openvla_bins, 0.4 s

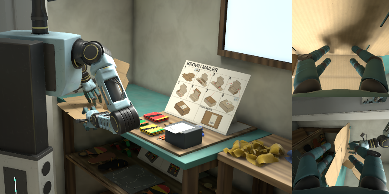R -282 105 2027, -40 2 92, -11 -99 -2, 43, tips 18 -30 131, 19 30 131, -19 29 131, -19 -30 131. L -283 21 2303, 31 84 45, -52 -24 82, 51, tips 19 34 131, 19 -33 131, -19 -34 131, -19 34 131. Base. Camera 1561, 2 -96 -28

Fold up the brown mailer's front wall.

87 124 162 143 133 136 123 128 125 128 128 131 128 128 131 128 128 126 128 129 142 134 125 125 132 113 128 130 129 128 123 129 128 123 129 128 133 129 128 128 128
